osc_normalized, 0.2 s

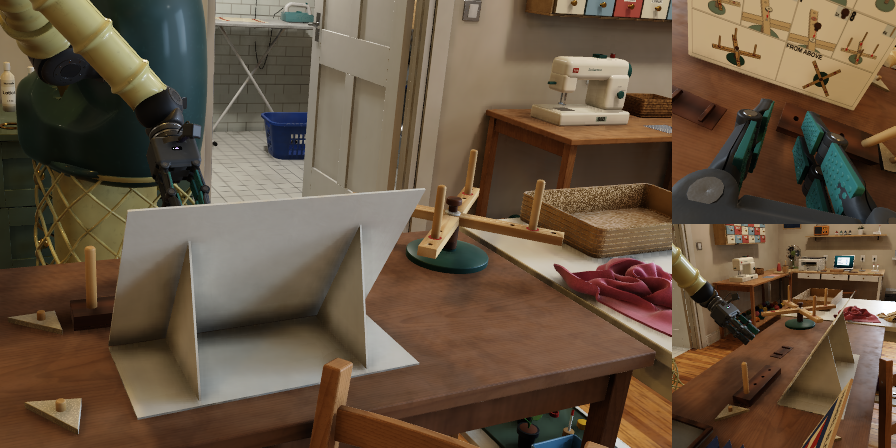R 687 -302 135, 74 -22 -63, -28 -96 0, 34. Camera 1692 -1020 567, -64 69 -33, 71 70 8

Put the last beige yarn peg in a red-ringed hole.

[-0.043, -0.287, -0.029, -0.004, 0.000, -0.116, 0.40]
